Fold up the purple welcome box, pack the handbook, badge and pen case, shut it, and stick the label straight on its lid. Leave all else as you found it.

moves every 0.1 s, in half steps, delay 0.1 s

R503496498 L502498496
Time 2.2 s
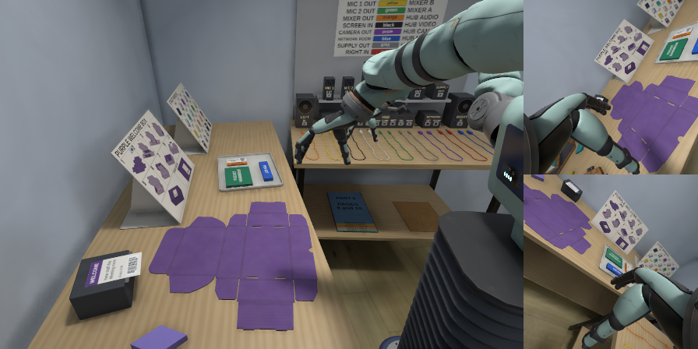C528 R583594488500600500402500519081t513490603i518589604m503590605e663503486 L531566391500600500598500481080t513510603i518411604m503410605e569500316

R503490498 L503490498
R503476498501500502500e501482502 L503474498501500502500e502486499
R502458496e503468508 L505456497e503472498
R503444498e503456505 L507444496e507462500
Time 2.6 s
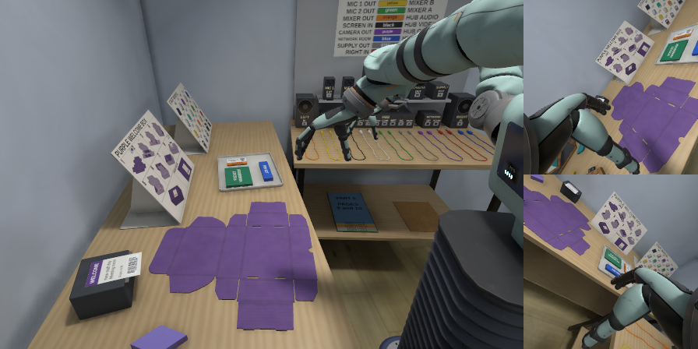C528 R583589488499600500402499519081t513490603i518589604m503590605e664498485 L531561391499600500598501481080t513510603i518411604m503410605e570496315

R506444498e501456502 L505446497e507464500
R503452498e504466509 L501456497e504466502
R499458498e503472515 L496460498e505466504
R497462499e503474515 L497464499e502468503
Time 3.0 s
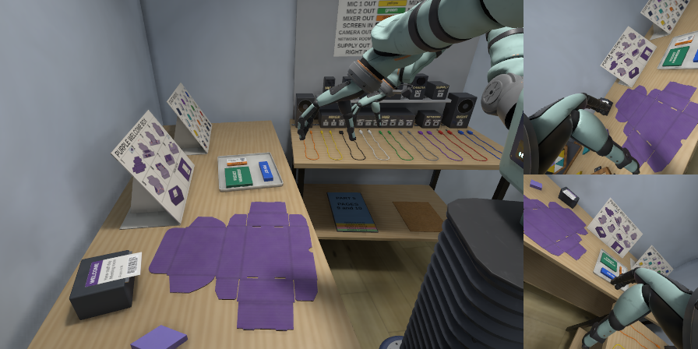C528 R584579488499600500402499519081t513490603i518589604m503590605e665491485 L532551391499600500598501481080t513510603i518411604m503410605e571490315

R499470498e504484524 L499474498e499472503
Re502498525 L499488496500500500500e497486502
R502496499500500500500 L501496497
hold
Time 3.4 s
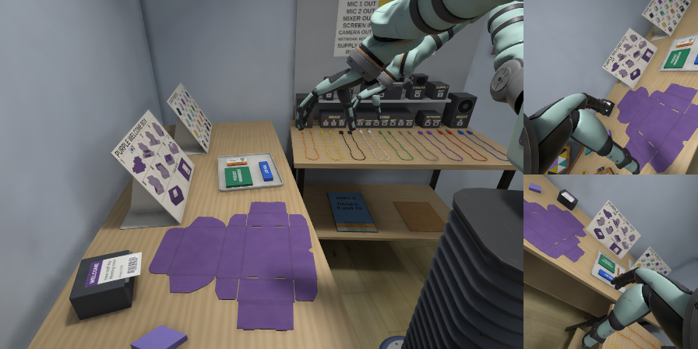C528 R584575488500600500402500519081t513490603i518589604m503590605e666487490 L531547391500600500598500481080t513510603i518411604m503411605e572484316

hold
hold
hold
L506500498501500497500
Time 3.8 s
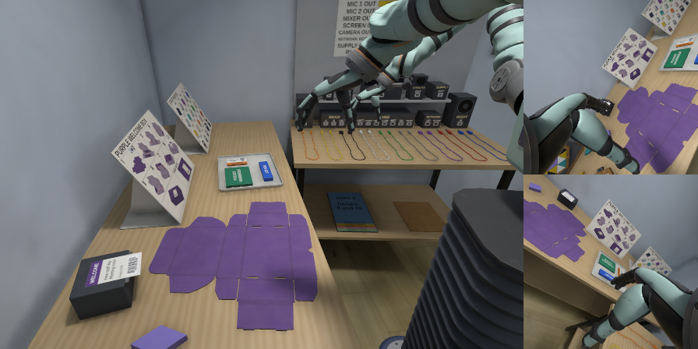C528 R583575488500600500402500519081t513490603i518589604m503590605e665487490 L531548391500600500598500481080t513510603i518411604m503410605e571484316

L513510501502500489500
R502496496 L522524507507498478500
L530538514511498466500
L541546519515498454500
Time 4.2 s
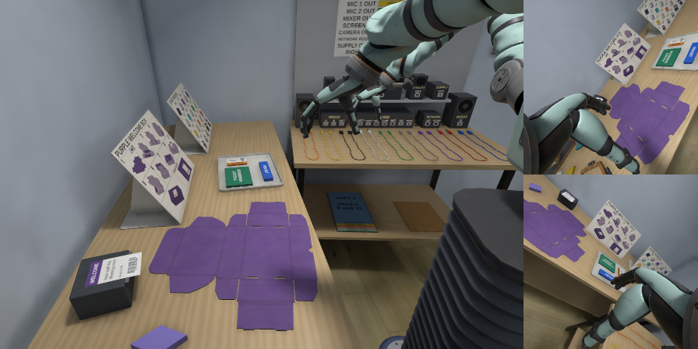C528 R584575488500600500402500519081t513490603i518589604m503590605e665487490 L535552393512599503598489482080t513510603i518411604m503410605e570486316

L555548526519496442500e470552498
L565546534525496431500e467566500
L573534543531494423500e462586494
L573516550540490414500e465596490
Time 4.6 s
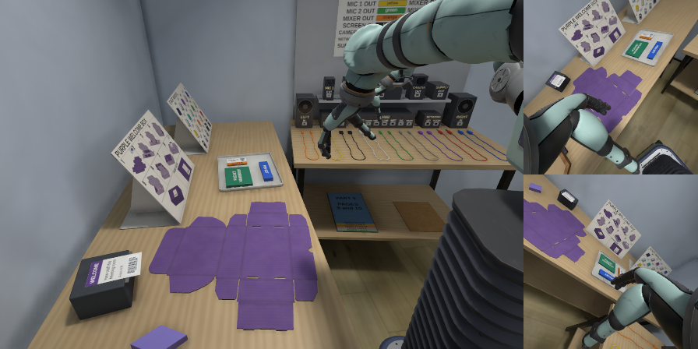C528 R583575488500600500402500519081t513490603i518589604m503590605e665487489 L551563402560577522580444478080t513510603i518411604m503410605e561503315

L567492559551484407500e470606486
L548460569562472397500e474624486
L514420579570452388500e484636487
L461384580571430370500
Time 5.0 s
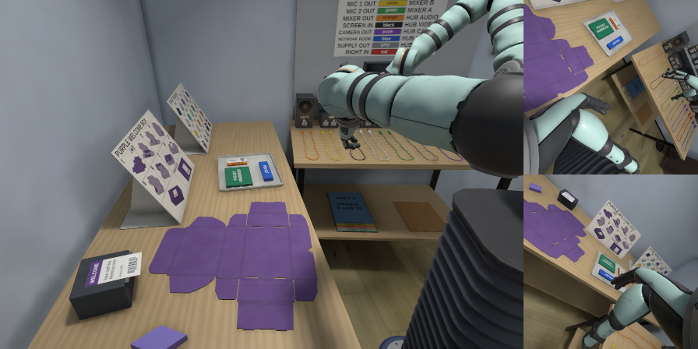C528 R583575488500600500402500519081t513490603i518589604m503590605e665487489 L562555417585513552537416461080t513510603i518411604m503410605e556520313

L401368557566416349500
L348386513558416333500
L313430459554428324500
L299492411557438320500
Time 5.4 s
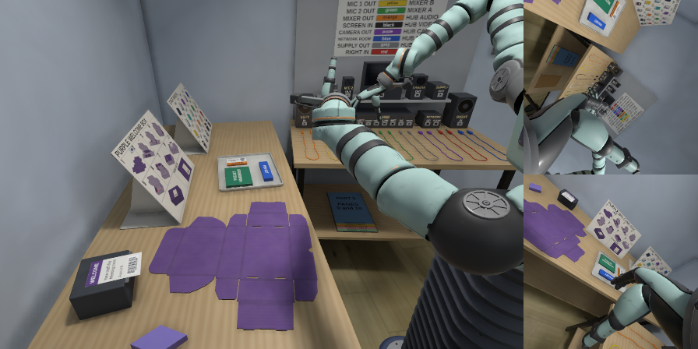C528 R583575488500600500402500519081t513490603i518589604m503590605e666487490 L534527426500425566477435427080t513510603i518411604m503410605e558550312

L305558374561448319500
L333618351567456325500e570624505
L374664343573460333500e574612504
L421686346573460345500e577596505
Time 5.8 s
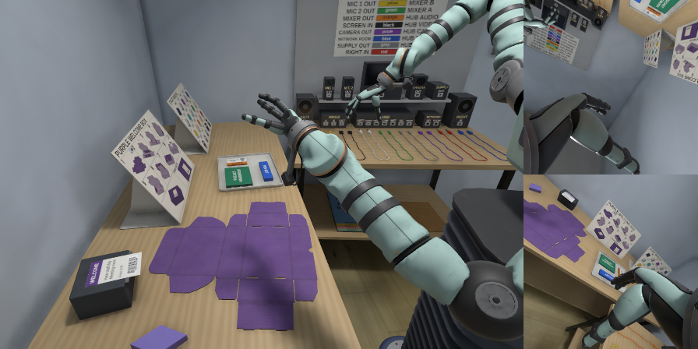C528 R583575488500600500402500519081t513490603i518589604m503590605e665487489 L488552393402493516482529406080t513510603i518411604m503410605e573582311

L466692357571462360500
L503684374566464378500
L527666392560466394500
L542640411552468411500
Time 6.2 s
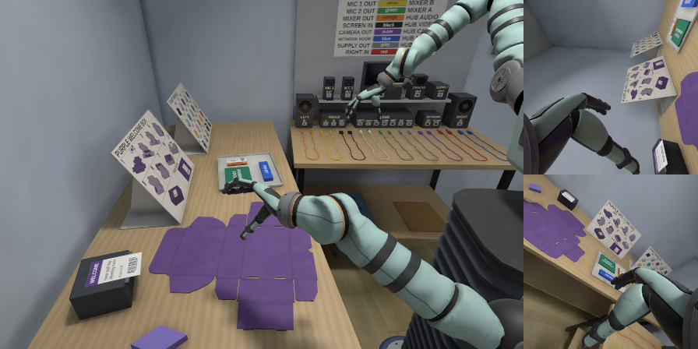C528 R583575488500600500402500519081t513490603i518589604m503590605e665487489 L486590368426567510542558430080t513510603i518411604m503410605e585594310

L547610429541472428500
L542582447532478446500e538524506
L532554465521486462500e526516507
L520528480510492479500
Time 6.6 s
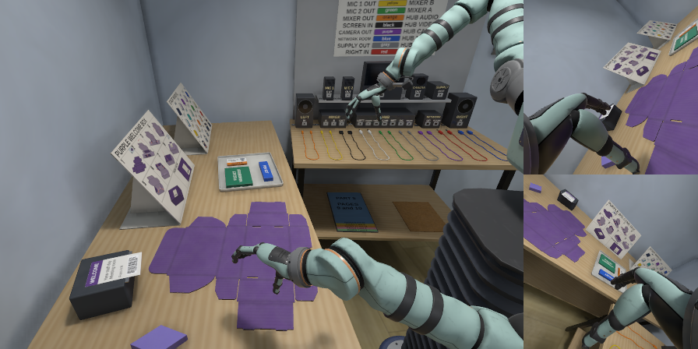C528 R583575488500600500402500519081t513490603i518589604m503590605e665487489 L496614354463590524579544457080t513510603i518411604m503410605e596602311

R502496499
hold
L502496499500500500500
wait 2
R501498497500498500500
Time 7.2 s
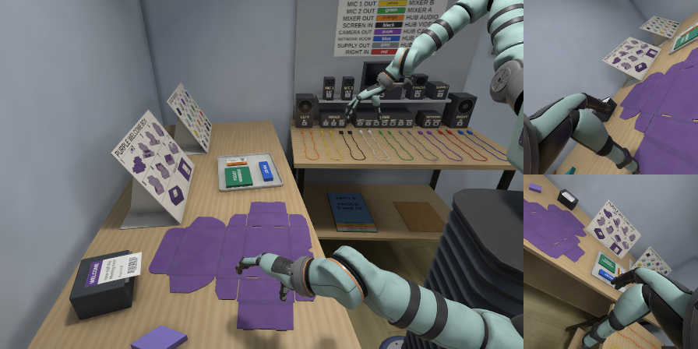C528 R583575488500600500402500519081t513490603i518589604m503590605e665487489 L498616353468591525582540460080t513510603i518411604m503410605e598603311

R494502494501496502500
R487506492499492503500e499530524
R478508488499488506500e500544533
R471512485499484510500e497556540
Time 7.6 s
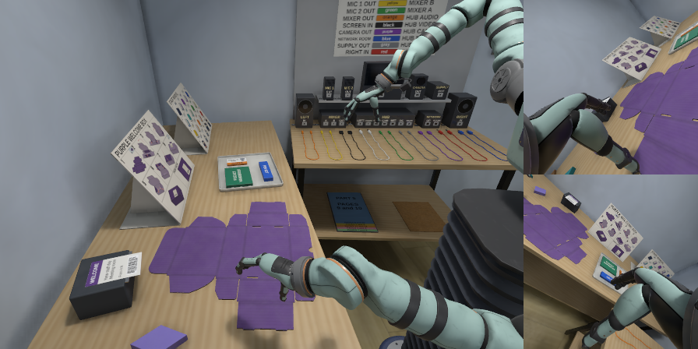C528 R580577487498600500401498513081t513490603i518589604m503590605e665493494 L498616353468591525582540460080t513510603i518411604m503410605e598603311

R465514482500480512500e495570544
R458516480500480514500e493586548
R451518477499480517500
R446516476500480522500
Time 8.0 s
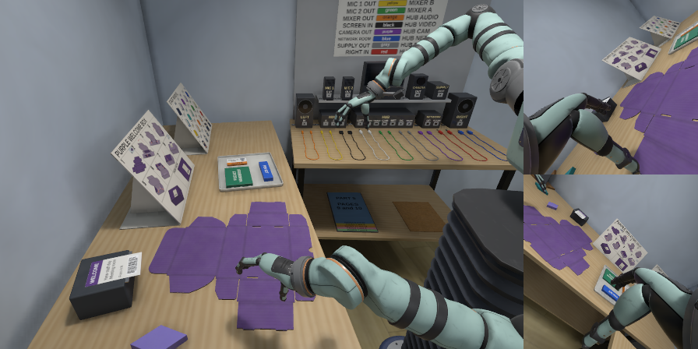C528 R572581483489599498401489499081t513490603i518589604m503590605e664505501 L498616353468591525582541460080t513510603i518411604m503410605e598603311

R442516473501480523500e479626530
R439516473502484525500e478640521
R436518472500488526500e476648506 Le500500500
R439518473500492526500e472652490
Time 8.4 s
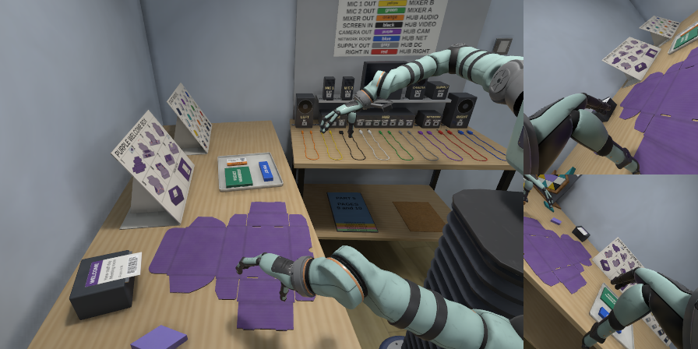C528 R558585478473596496405473486081t513490603i518589604m503590605e660532508 L498616353468591525582540460080t513510603i518411604m503410605e598604311

R441520472501496523500e470652472
R444526472500498522500e465652454
R448528472499502517500e464646438
R453536471499506513500e463636421
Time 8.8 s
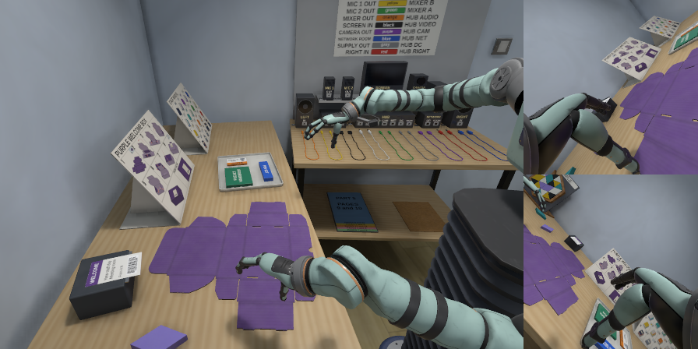C528 R544590472458591495411458483081t513490603i518589604m503590605e653564503 L498616353468591525582540460080t513510603i518411604m503410605e598603311

R458540468498508511500e465620410
R464542464497508507500e467606402
R471546459496506501500e466590396
R477546453494504499500e468574397
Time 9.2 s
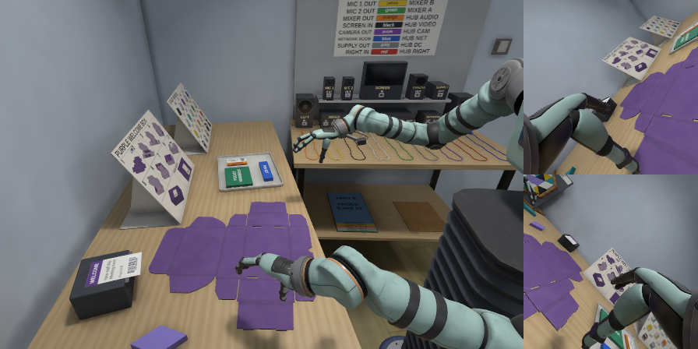C528 R535600465453588494412453489081t513490603i518589604m503590605e646591484 L498616353468591525582540460080t513510603i518411604m503410605e598603311

R482544450495504496500e473558400
R485542452496504493500e477544405
R489536454496502493500e479530416
R494530458496500493500e486522431
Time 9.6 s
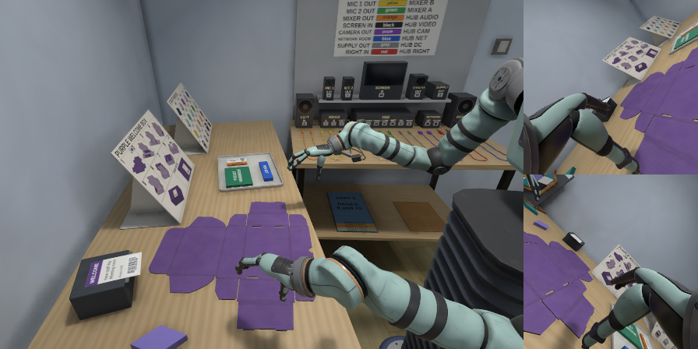C528 R531611455457590491410456493081t513490603i518589604m503590605e640604463 L498616353467591525582541460080t513510603i518411604m503410605e598603311

R498524463497500495500e488514446
R499514472498500497500e491508461
R501508483e494504476
R503502493499500498500e496502491
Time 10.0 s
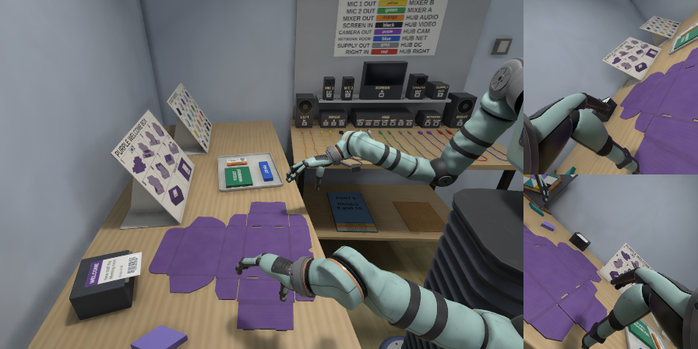C528 R530616448460591489409459494081t513490603i518589604m503590605e638607450 L498616353468591525582541460080t513510603i518411604m503410605e598603311

R502498499e496500498
hold
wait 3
R503496501
R504494499
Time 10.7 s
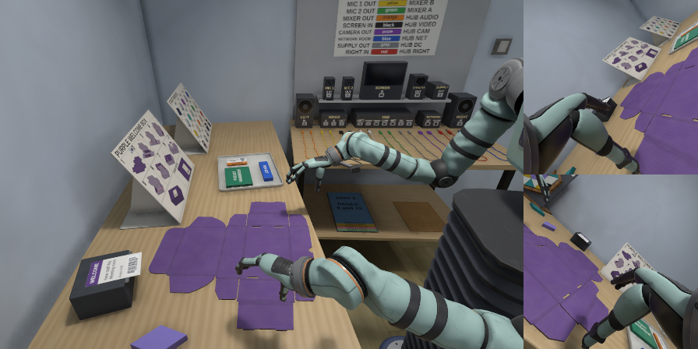C528 R530616447460591489409460494081t513490603i518589604m503590605e637608449 L498616353468591525582541460080t513510603i518411604m503410605e598603311

hold
hold
R502496499
B502495504
B508485513
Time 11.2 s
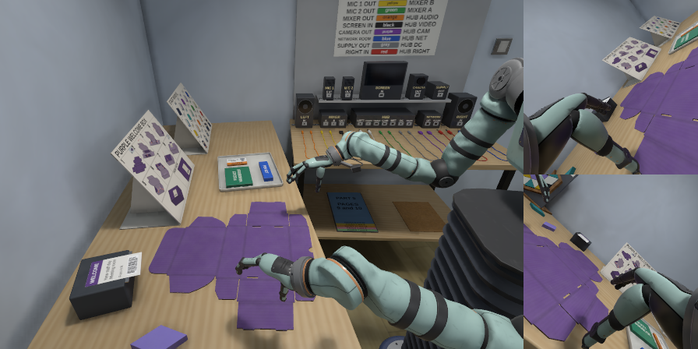C528 R530616447460591489409460494081t513490603i518589604m503590605e637608449 L498616353468591525582541460080t513510603i518411604m503410605e598603311

B514473524
B520463533
B524455539
B527449544
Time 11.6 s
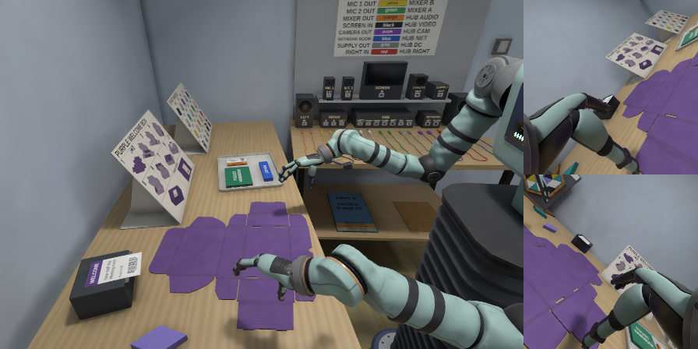C528 R522615450461591486409460488081t513490603i518589604m503590605e629608460 L496616353466591524585541465080t513510603i518411604m503410605e599603319

B529447546
L502498496 B528449545
B525453542
B522460536
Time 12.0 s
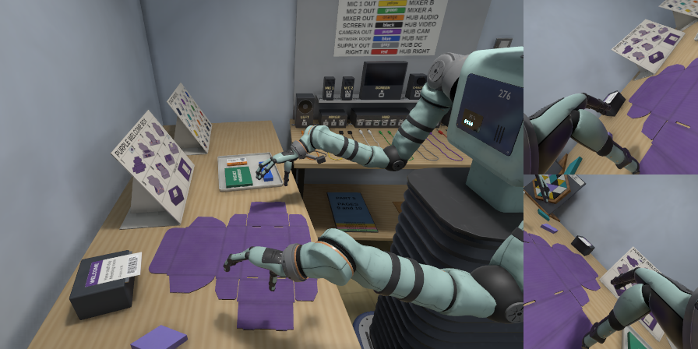C528 R501616457464591480412460474081t513490603i518589604m503590605e604608483 L491616357463591517589540479080t513510603i518411604m503410605e598603340

B516470527
B510481516
B504492506
hold
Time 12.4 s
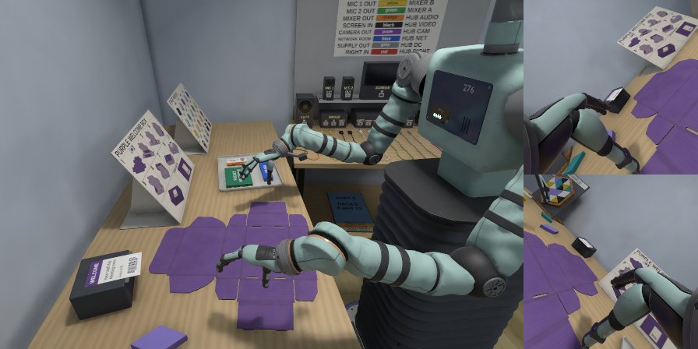C528 R492616458466591477414460468081t513490603i518589604m503590605e595608489 L488616358462591515590540485080t513510603i518411604m503410605e597603346

hold
hold
hold
hold
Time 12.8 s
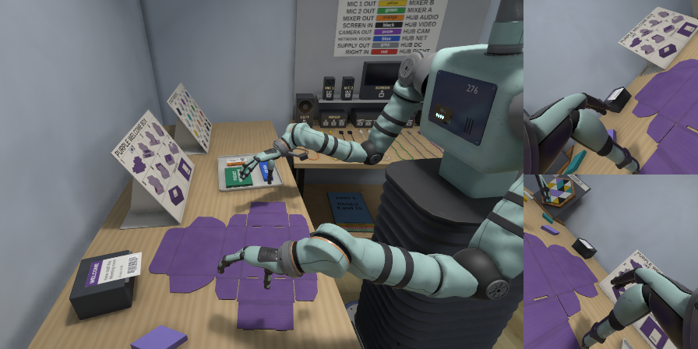C528 R493615457465591478414460468081t513490603i518589604m503590605e595608490 L489616357461591515590541485080t513510603i518411604m503410605e597603346

hold
hold
R502498499 L502498499m500501500
R489510498t500506501i500494501m500494500e487494513 L489510498t500494501i500506501m500506500e490492488
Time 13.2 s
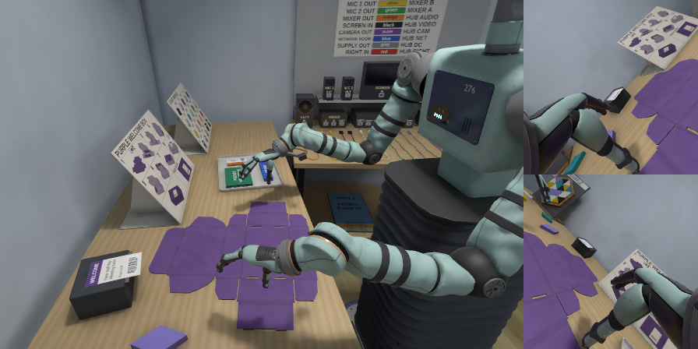C528 R492616458465591478414460468081t513490603i518589604m503590605e595608490 L488616358462591515590540485080t513510603i518411604m503410605e597603346

R475522498t500511501i500489501m500488500e478488524 L476522499t500489501i500511501m500512500e480484477
R468528499t500511501i500488501m500488500 L470526498t500488501i500512501m500512500e477484484
R468528499t500512500i500489500m500488500 L470526498t500488500i500511500m500512500e475484495
R471526500t500512500i500489500m500488500 L472526497t500488500i500511500m500512500
